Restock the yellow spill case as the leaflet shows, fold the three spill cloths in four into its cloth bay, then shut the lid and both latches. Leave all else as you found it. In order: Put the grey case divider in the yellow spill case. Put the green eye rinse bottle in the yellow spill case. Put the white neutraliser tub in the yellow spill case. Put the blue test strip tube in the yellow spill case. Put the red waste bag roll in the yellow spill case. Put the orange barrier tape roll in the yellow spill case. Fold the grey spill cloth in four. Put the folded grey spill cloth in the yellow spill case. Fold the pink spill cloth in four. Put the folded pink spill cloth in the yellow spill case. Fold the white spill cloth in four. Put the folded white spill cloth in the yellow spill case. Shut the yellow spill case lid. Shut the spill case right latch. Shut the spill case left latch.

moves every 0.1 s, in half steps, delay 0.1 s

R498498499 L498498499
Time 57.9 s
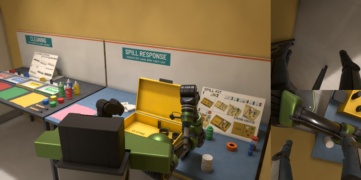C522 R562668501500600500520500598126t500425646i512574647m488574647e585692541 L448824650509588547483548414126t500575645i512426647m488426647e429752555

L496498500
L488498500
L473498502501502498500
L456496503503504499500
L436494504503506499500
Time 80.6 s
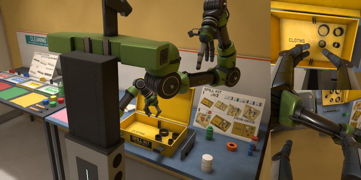C522 R574568496500600500555500584126t500425646i512574647m488574647e611592524 L532681588513597522584501446029t500524645i512477647m488477647e449677549

L600512435t500495499i500504499m500504499
L601510434t500489497i500508498m500508498
L601510434t500506503i500496502m500496502
L601512434
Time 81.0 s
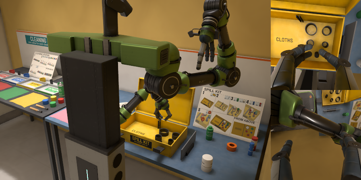C522 R575568495500600500555500584126t500425646i512574647m488574647e611592524 L548683578513597522584501446014t500514643i512484645m488484645e458675549

L601512434
L601514434
L600516435
L596526438
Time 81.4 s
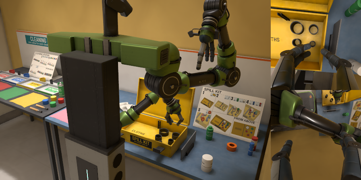C522 R575568495500600500555500584126t500425646i512574647m488574647e610592525 L564686568513597522584501446026t500522646i512479647m488479647e468672548

L591536442
L581544447
L568548456
L550542465
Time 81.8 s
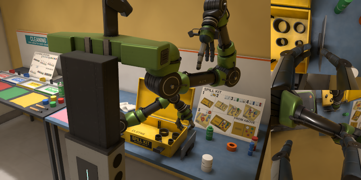C522 R575568495500600500555500584126t500425646i512574647m488574647e610592525 L578692560513597522584501446026t500522646i512479647m488479647e476669546

L534532476
L519518486
hold
hold
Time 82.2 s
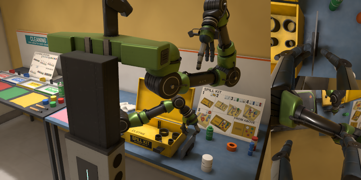C522 R575568495500600500555500584126t500425646i512574647m488574647e610592525 L583696557513597522584501446026t500522646i512479647m488479647e478668545

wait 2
L496506502
L495514504
L496526507
L495534508
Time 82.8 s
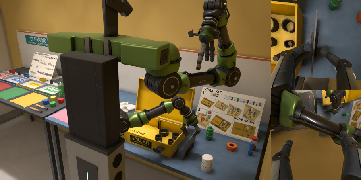C522 R575568495500600500555500584126t500425646i512574647m488574647e610592525 L583698557513597522584501446026t500522646i512479647m488479647e478668545

L494542506
L495546504
L497548501
L496548500
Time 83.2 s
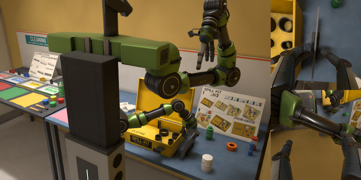C522 R575568495500600500555500584126t500425646i512574647m488574647e610592525 L582704558513597522584501446026t500522646i512479647m488479647e476669545

L497540498
L497532498
L498518499
hold
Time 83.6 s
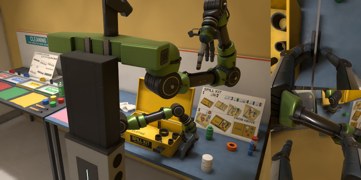C522 R575568495500600500555500584126t500425646i512574647m488574647e610592525 L582711558513597522584501446026t500522646i512479647m488479647e475669545

L497502501
hold
hold
Lt500494500i500506500m500506500
hold
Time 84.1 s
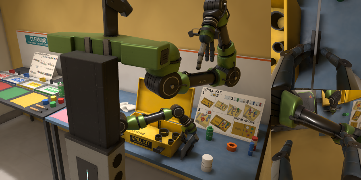C522 R575568495500600500555500584126t500425646i512574647m488574647e610592525 L582712558514597522584501446026t500522646i512479647m488479647e475669545

Lt500494500
Lt500494500i500506500m500506500
Lt500494500i500506500m500506500
Lt500494500i500506500m500506500
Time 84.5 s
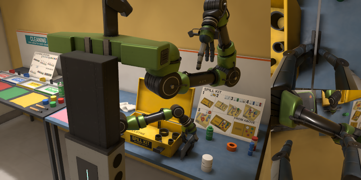C522 R575568495500600500555500584126t500425646i512574647m488574647e610592525 L582712559514597522584501446011t500514646i512486647m488486647e475669545

Lt500494500i500506500m500506500
Lt500494500i500506500m500506500
Lt500494497i500505498m500505498
Lt500484491i500513494m500513494
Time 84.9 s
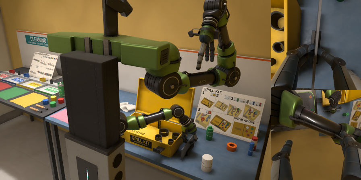C522 R574568495500600500555500584126t500425646i512574647m488574647e610592525 L582711558514597522584500446002t500510647i512490648m488490648e475669545

Lt500474483i500521488m500521488
Lt500472481i500523487m500523487
Lt500472482i500524487m500523487
Lt500473483
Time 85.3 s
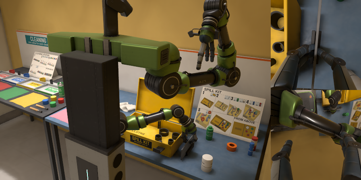C522 R575568496500600500555500584126t500425646i512574647m488574647e610592525 L582712559513597522584501446000t500508644i512491647m488491647e475669545

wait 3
L499496497
hold
hold
L498492499
L498486499
